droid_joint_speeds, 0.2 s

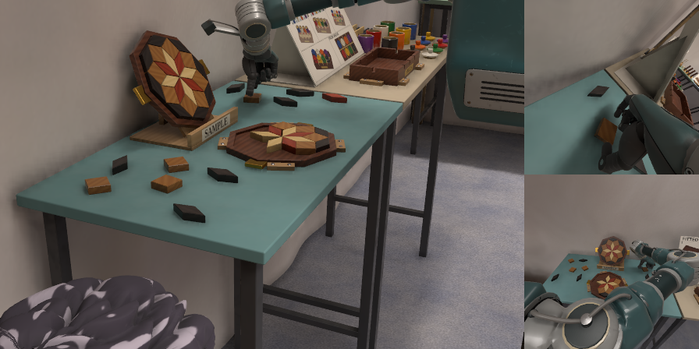R joints 88 50 -106 74 56 -82 108, 627 -405 19, 1 0 -100, 25 -97 0, 31, tips 16 15 108, 16 79 109, 7 43 75, -10 40 66, -21 39 59. Torso joints 645. Base. Camera -24 1041 479, 37 -85 -39, -92 -40 1

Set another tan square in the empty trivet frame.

[-0.07, -0.05, 0.01, -0.07, 0.00, 0.03, 0.05, 0.74, 0.000, 0.010, 0.000, 0.005, -0.010, 0.000, 0.000, 0.000, 0.000, 0.000, 0.000, 0.000, 0.000, 0.000, 0.000, 0.000, 0.000, 0.000, 0.00]
